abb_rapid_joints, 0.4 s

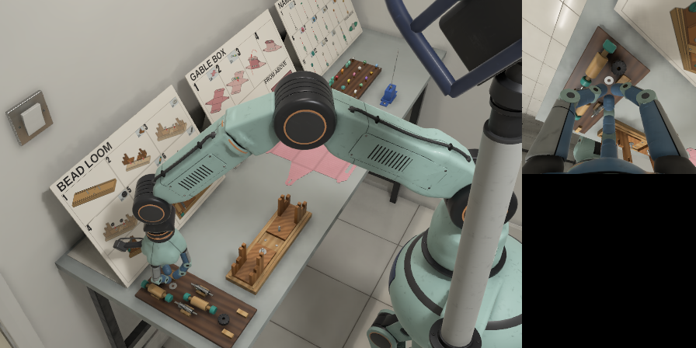R joints -32 50 77 -5 48 118, 498 318 57, -1 0 -100, 12 -99 0, 8, tips 0 -12 146, 10 6 147, -10 6 147. Torso joints 291. Base. Camera -49 798 1070, 38 -60 -71, -85 -53 0
MoveAbsJ [-31.5,50.0,77.1,-5.0,47.5,117.6], vmax, fine, tool0;
g_MoveTo 7.7;
Set_thumb [0.0,-11.6,146.3];
Set_index [10.3,6.0,146.7];
Set_middle [-10.5,6.0,146.7];
Set_torso [290.8];
Set_base [0.0,0.0,0.0];

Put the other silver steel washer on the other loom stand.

MoveAbsJ [-31.9,50.7,78.9,-5.4,45.3,103.6], vmax, fine, tool0;
g_MoveTo 12.1;
Set_thumb [0.0,-14.5,146.3];
Set_index [11.4,6.6,146.8];
Set_middle [-12.5,7.0,146.7];
Set_base [0.0,-0.1,0.0];
